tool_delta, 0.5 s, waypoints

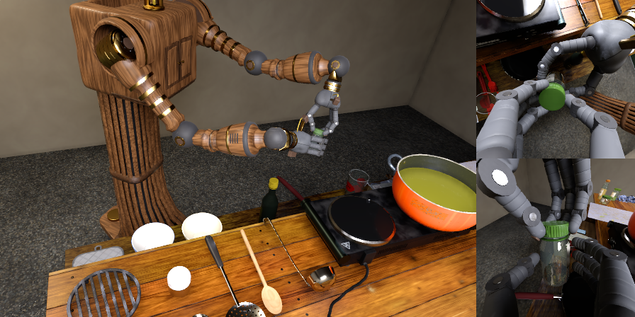R 340 676 1052, 74 39 55, 65 -18 -74, 52, tips 0 -35 145, 23 34 146, 0 34 147, -23 34 147. L 352 628 1078, -18 91 -37, -98 -15 10, 35, tips 0 21 144, 23 -19 146, 0 -31 146, -23 -17 145. Camera 844, 5 59 81, 100 -8 0

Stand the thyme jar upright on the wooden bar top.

R500500500500500500490t500501500i500492500m500492500r500492500 L498500499500500522485t500473487i500516494m500522493r500511496
